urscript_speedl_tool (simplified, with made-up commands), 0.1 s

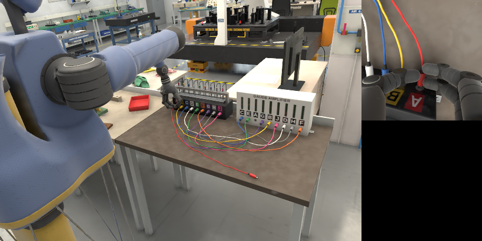R -119 740 1596, 18 98 -6, -84 19 51, 3, tips 0 -14 160, 15 10 161, -15 13 161. Base. Camera 779, -5 47 88, 99 10 0

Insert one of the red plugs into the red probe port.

speedl(in_tool([-0.031, -0.002, 0.003, 0.01, 0.00, 0.02]), a=5)
rq_move(255)
set_thumb([0.000, 0.010, -0.010])
set_index([0.000, -0.010, 0.000])
set_middle([0.000, -0.010, 0.000])
set_base([0.000, 0.000, 0.00])
